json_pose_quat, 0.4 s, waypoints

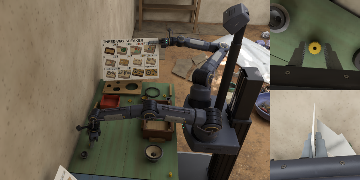R 425 -469 367, 98 17 0, 15 -85 -50, 3. L 742 234 24, 19 8 -98, 37 -93 0, 37. Base. Camera 386 1191 1209, 7 -79 -61, -100 -10 1
{"right": {"position": [0.425, -0.469, 0.367], "rotation": [0.241, -0.697, 0.122, -0.665], "gripper": 0.003}, "left": {"position": [0.742, 0.234, 0.024], "rotation": [0.020, -0.976, -0.190, -0.101], "gripper": 0.037}, "base": [0.000, 0.000, 0.000]}

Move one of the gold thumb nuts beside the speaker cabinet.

{"right": {"position": [0.425, -0.469, 0.369], "rotation": [0.245, -0.695, 0.124, -0.664], "gripper": 0.000}, "left": {"position": [0.742, 0.234, 0.016], "rotation": [0.020, -0.975, -0.194, -0.104]}}
